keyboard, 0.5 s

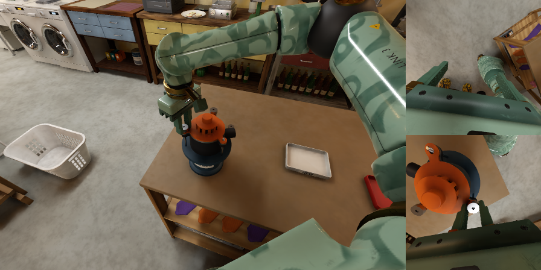R -56 371 364, 0 100 0, -63 0 -77, 25. L -508 215 91, 0 100 0, 92 0 39, 110. Base. Head -23 48. Camera 572, 0 74 67, 100 0 0

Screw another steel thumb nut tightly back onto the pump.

R> r1 e51 z10
